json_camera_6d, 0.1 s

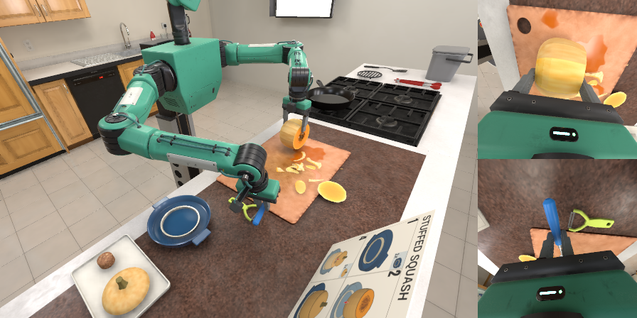R 74 141 696, 23 64 73, -90 -15 41, 15. L 242 -148 1004, 5 80 60, 68 41 -61, 85. Base. Camera 618, -6 -80 -59
{"right": {"position": [0.074, 0.141, 0.696], "rotation": [-0.378, 0.754, -0.538, -0.897, -0.153, 0.415], "gripper": 0.015}, "left": {"position": [0.242, -0.148, 1.004], "rotation": [0.734, -0.436, 0.520, 0.677, 0.413, -0.609], "gripper": 0.085}, "base": [0.000, 0.000, 0.000]}

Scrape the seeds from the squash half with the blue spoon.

{"right": {"position": [0.113, 0.114, 0.728], "rotation": [-0.300, 0.771, -0.562, -0.924, -0.089, 0.372], "gripper": 0.000}, "left": {"position": [0.241, -0.150, 1.003], "rotation": [0.911, -0.281, 0.301, 0.409, 0.527, -0.745], "gripper": 0.060}, "base": [0.000, 0.000, 0.000]}
